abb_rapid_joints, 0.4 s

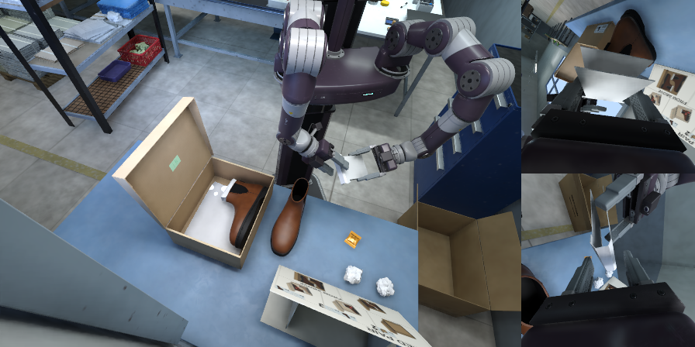R joints 15 45 30 119 -74 -59 78, 360 -79 1050, 30 77 -56, 29 49 82, 55. L joints 5 63 24 103 -94 -68 15, 341 8 1018, -4 -93 -36, 91 12 -40, 83. Torso joints 905. Base. Camera 834 -450 1727, -58 13 -80, 17 99 4
T_ROB_R: MoveAbsJ [14.9,45.2,30.2,119.4,-74.2,-58.6,77.9], vmax, fine, tool0;
T_ROB_R: g_MoveTo 54.8;
T_ROB_L: MoveAbsJ [5.4,63.4,23.8,102.8,-93.7,-67.7,14.6], vmax, fine, tool0;
T_ROB_L: g_MoveTo 83.4;
Set_torso [905.5];
Set_base [0.0,0.0,0.0];

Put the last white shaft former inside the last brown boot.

T_ROB_R: MoveAbsJ [13.0,46.2,30.7,118.4,-72.0,-59.3,77.4], vmax, fine, tool0;
T_ROB_L: g_MoveTo 81.8;
